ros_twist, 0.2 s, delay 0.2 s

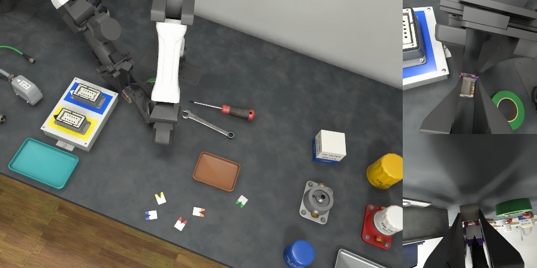R 205 202 23, 30 68 -67, -92 40 -1, 26. L 219 232 58, -33 -66 -68, -90 43 2, 21. Camera 770 551 998, -46 -7 -88, -35 93 11

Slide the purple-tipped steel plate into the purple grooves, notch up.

right_twist: {linear: {x: 0.000, y: 0.000, z: 0.000}, angular: {x: 0.00, y: 0.00, z: 0.00}}
right_gripper: {position: 0.016}
left_twist: {linear: {x: 0.000, y: 0.000, z: -0.002}, angular: {x: 0.00, y: 0.01, z: 0.00}}
left_gripper: {position: 0.017}
